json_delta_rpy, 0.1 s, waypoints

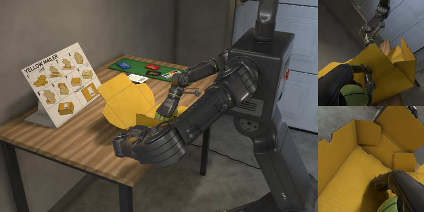R 378 -45 815, 1 2 -100, 12 99 3, 96, tips 15 -10 123, 21 106 124, 4 106 125, -13 107 121, -28 103 103. L 362 197 882, 10 -48 -87, -16 85 -49, 0, tips 33 -78 94, 29 -110 121, 5 -40 64, -10 -37 59, -22 -37 55. Base. Camera -175 1158 1655, 39 -78 -48, -89 -45 1

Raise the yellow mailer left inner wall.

{"right": {"position": {"x": -4.4, "y": -4.7, "z": -14.7}, "rotation": {"roll": -2.6, "pitch": 1.3, "yaw": -0.4}, "grip": 0.90, "thumb": {"thumb_x": 0.0, "thumb_y": 2.8, "thumb_z": 1.2}, "index": {"index_x": 0.1, "index_y": 0.7, "index_z": -0.2}, "middle": {"middle_x": 0.7, "middle_y": -7.9, "middle_z": 2.7}, "ring": {"ring_x": 0.0, "ring_y": -0.5, "ring_z": -0.1}, "little": {"little_x": -0.3, "little_y": 1.2, "little_z": -0.7}}, "left": {"position": {"x": 10.4, "y": -0.1, "z": 7.1}, "rotation": {"roll": 3.1, "pitch": 1.0, "yaw": -3.0}, "thumb": {"thumb_x": 0.7, "thumb_y": -0.5, "thumb_z": 0.3}, "index": {"index_x": 0.0, "index_y": -1.5, "index_z": -0.5}, "middle": {"middle_x": 0.0, "middle_y": 0.0, "middle_z": -0.1}, "ring": {"ring_x": -0.1, "ring_y": 0.1, "ring_z": -0.1}, "little": {"little_x": 0.2, "little_y": -0.7, "little_z": -0.3}}, "base": {"forward": 0.7, "left": 0.3, "turn_left": -0.1}}
